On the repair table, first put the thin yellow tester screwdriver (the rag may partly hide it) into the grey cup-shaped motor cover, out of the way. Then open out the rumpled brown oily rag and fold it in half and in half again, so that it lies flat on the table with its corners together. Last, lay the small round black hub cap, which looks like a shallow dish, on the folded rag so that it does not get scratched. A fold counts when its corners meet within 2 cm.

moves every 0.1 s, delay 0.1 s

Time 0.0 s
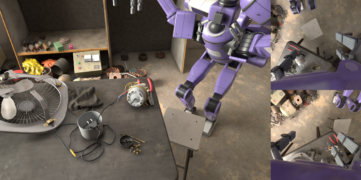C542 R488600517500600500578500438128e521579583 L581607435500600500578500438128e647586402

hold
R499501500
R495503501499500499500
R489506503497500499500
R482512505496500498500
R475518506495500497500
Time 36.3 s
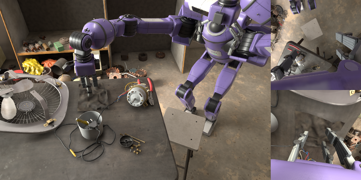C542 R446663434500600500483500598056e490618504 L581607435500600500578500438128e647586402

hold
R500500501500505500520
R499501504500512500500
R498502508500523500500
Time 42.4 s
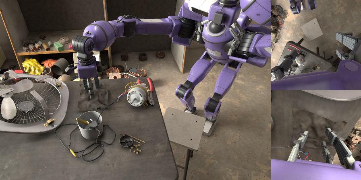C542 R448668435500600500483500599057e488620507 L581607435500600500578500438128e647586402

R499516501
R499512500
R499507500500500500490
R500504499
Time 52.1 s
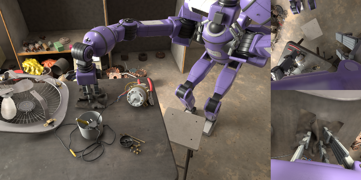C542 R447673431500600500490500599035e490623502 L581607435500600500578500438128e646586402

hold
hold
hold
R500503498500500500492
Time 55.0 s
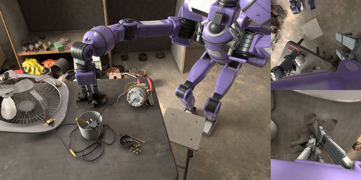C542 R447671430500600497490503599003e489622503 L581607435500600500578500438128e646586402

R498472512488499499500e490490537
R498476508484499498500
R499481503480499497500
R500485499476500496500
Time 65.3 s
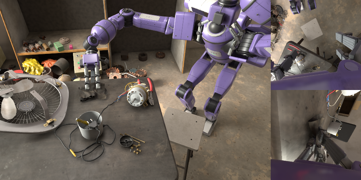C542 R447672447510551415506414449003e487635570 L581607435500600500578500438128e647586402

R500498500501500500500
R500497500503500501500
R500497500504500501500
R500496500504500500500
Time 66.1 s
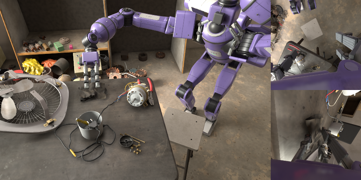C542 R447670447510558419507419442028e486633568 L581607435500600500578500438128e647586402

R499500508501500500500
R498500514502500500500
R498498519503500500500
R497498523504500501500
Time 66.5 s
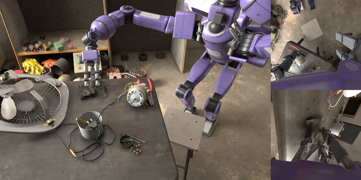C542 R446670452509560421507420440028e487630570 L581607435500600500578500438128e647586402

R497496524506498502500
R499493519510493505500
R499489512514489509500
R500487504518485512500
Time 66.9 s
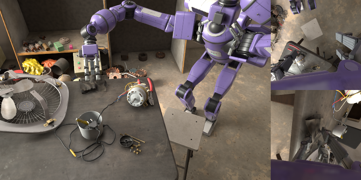C542 R445667461511569429516428432028e489624573 L581607435500600500578500438128e647586402

R499484499521483514500
R500482495521480516500
R502481494521475518500
R504484493518469518500
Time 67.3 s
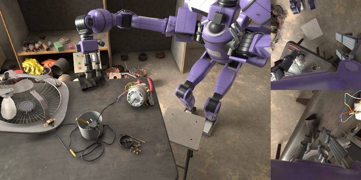C542 R445660461510589455549457425028e484633558 L581607435500600500578500438128e647586402

R506488491514463516500
R508493490511458514500
R509496490509454512500e500494468
R510498490507452511500e501487478
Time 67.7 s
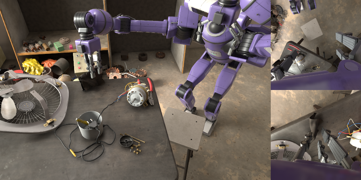C542 R448656458507597478591485461028e481633539 L581607435500600500578500438128e647586402

R510498491506452510496e502486484
R511499491505452509500e502485487
R511501491505452508500e502488489
R512503491504452506500e502494491
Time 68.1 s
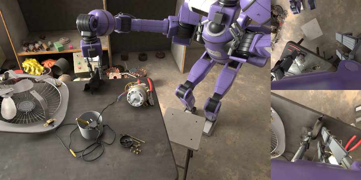C542 R452655454503600491595499531028e482627531 L581607435500600500578500438128e647586402

R513505490502452504500e501495492
R514506490502451502500e501496491
R514506490502451502500e501499490
R513506489502454502500
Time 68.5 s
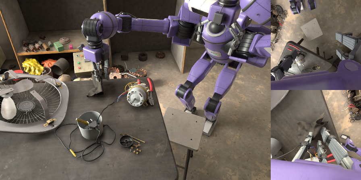C542 R458658450502600497550501587024e483625527 L581607435500600500578500438128e647586402

R512505491501458501500
R510504493501467501500e501498496
R506503496501478501500e501493499
R503501498500488500500e501493501
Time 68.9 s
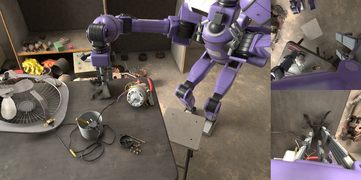C542 R463660446500600500495500600024e483625523 L581607435500600500578500438128e647586402

R501500499500495500500
hold
R500501500
hold
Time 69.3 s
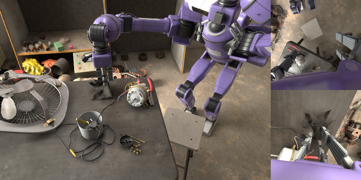C542 R463660445500600501488499599024e484623523 L581607435500600500578500438128e647586402

hold
R500501500499500502503
R500502500499500505500
R501503501499500509500
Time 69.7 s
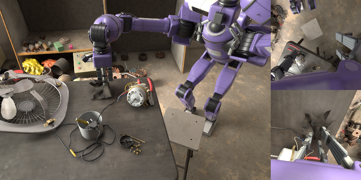C542 R463660446498600500488500599024e483623524 L581607435500600500578500438128e647586402

R501505501499500512500
R501506501498501515500
R501507501498501517500
R501506501498500517500
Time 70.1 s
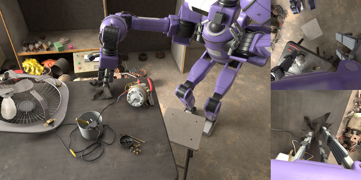C542 R464662446478597498489500599027e483623528 L581607435500600500578500438128e647586402

R501505500498499514500
R501504500499500510500
R501503500500500506490
R500501500500500503490
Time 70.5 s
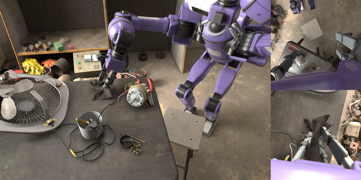C542 R464665446459591496489500599027e482624531 L581607435500600500578500438128e647586402

R500500501500500501490
hold
hold
R499500500500500500497
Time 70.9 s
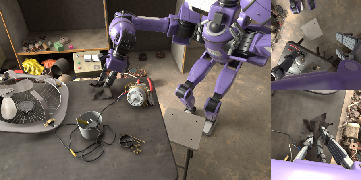C542 R464665446458591495488500599017e482624532 L581607435500600500578500438128e647586402

hold
R500500500
R500500500500500499508
hold
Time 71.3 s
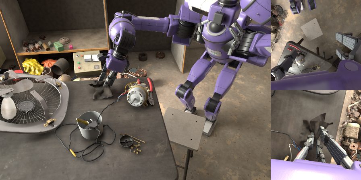C542 R464665446458591495488500599014e482624532 L581607435500600500578500438128e647586402

hold
hold
hold
hold
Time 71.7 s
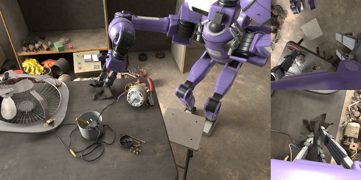C542 R464665446458591495488500599015e482624532 L581607435500600500578500438128e647586402

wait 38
R500500500500500500493
hold
hold
hold
hold
R500500501500500500497
hold
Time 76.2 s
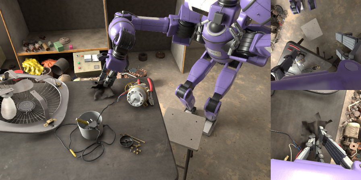C542 R464665446458591495488500599006e482624532 L581607435500600500578500438128e647586402

R500500500500500500506
hold
hold
hold
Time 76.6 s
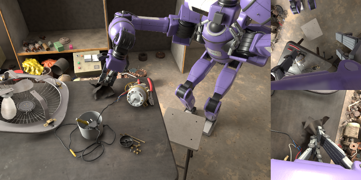C542 R464665446458591495488500599000e482624532 L581607435500600500578500438128e647586402

hold
hold
hold
hold
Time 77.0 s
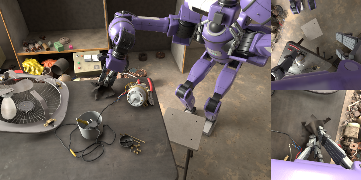C542 R464665446458591495488500599002e482624532 L581607435500600500578500438128e647586402

hold
hold
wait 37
R500500501
hold
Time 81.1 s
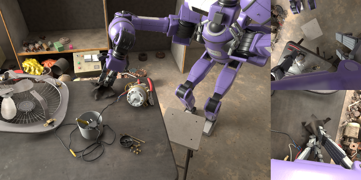C542 R464665446458591495488500599002e482624532 L581607435500600500578500438128e647586402

hold
R498499499
R496497498
R493494497
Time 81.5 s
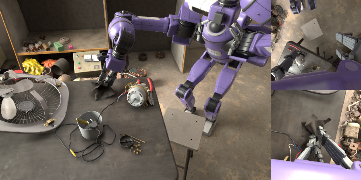C542 R463664446458591495488500599002e482624532 L581607435500600500578500438128e647586402

R490492496
R487489494500500499500
R486487492500500497500
R485485491501500493500
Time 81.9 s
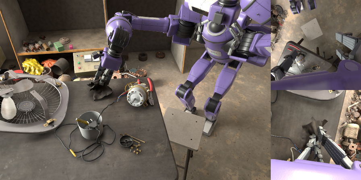C542 R459660444460591496488500599002e483623530 L581607435500600500578500438128e647586402

R484484490501500489500
R484483489502500485500
R484483489502500482500
R485483489502500483500
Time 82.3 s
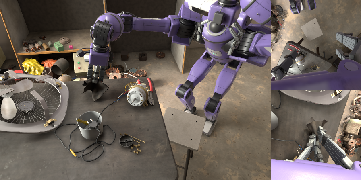C542 R452653440479598498488499599002e484621520 L581607435500600500578500438128e647586402

R487485491501500486500
R492490493501500490500
R494494496501501494500
R497497498
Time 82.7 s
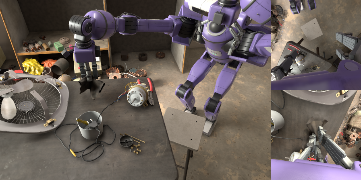C542 R447648436500600500488500599002e490616504 L581607435500600500578500438128e647586402

hold
hold
hold
hold
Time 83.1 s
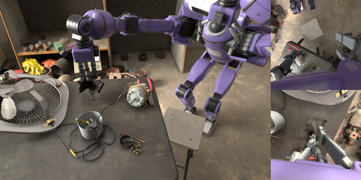C542 R447647436500600500489500599002e492615501 L581607435500600500578500438128e647586402

hold
hold
hold
hold
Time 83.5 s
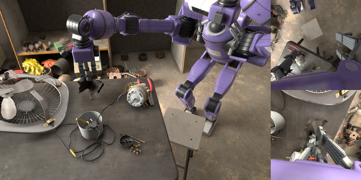C542 R447647436500600500489500599002e492615501 L581607435500600500578500438128e647586402

hold
hold
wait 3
R500500500499500500500
R500499500496503498500
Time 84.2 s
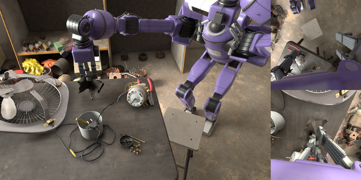C542 R447647436500600500489500599002e492615501 L581607435500600500578500438128e647586402

R500499500493507496500
R500498499486512494500
R500497497480518491500
R499495498475523488500e483517554
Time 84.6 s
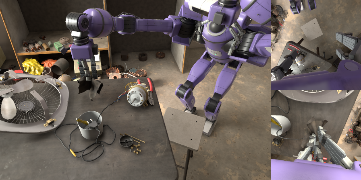C542 R447647436505599484503516599002e489617507 L581607435500600500578500438128e647586402

R499495497472526487500
R499494497473527484500
R500494496476528480500
R500496495481529475500
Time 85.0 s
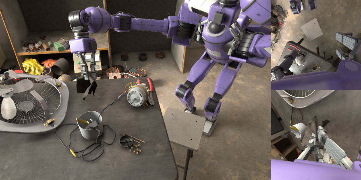C542 R447644434511583445545545577002e482626530 L581607435500600500578500438128e647586402

R500498494486530471500
R500500493489529467500e501505524
R500501493491529465500e501505520
R500501493492528464500e501507517
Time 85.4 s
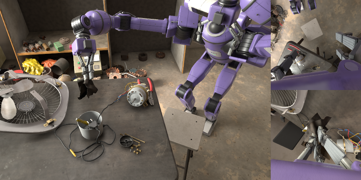C542 R447644431514564425589526539002e482630544 L581607435500600500578500438128e647586402

R500502492492527464500e502505518
R500503491494526463500e502503514
R501505490495523461500e501504508
R501507489496521459500
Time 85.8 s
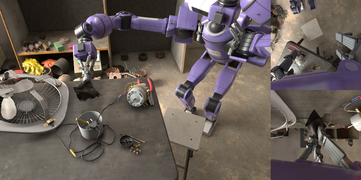C542 R447645428513549414597474499002e482632551 L581607435500600500578500438128e647586402

R500508489496519459500
R501507489496517463500
R501506491497515468500
R501505493498510476500
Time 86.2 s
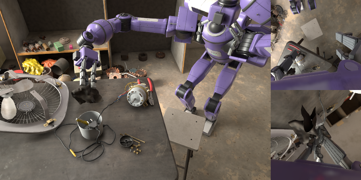C542 R447648423512536407563425479002e482635552 L581607435500600500578500438128e647586402

R501503496499506485500
R500501498500503493500
hold
R500500500
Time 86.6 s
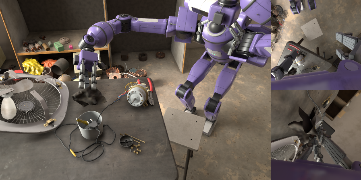C542 R447649421511532406545414476002e482636552 L581607435500600500578500438128e647586402

hold
hold
hold
hold
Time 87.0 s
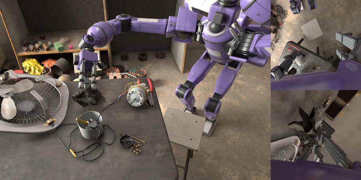C542 R447649421511533406545414476002e482636552 L581607435500600500578500438128e647586402

hold
hold
hold
hold
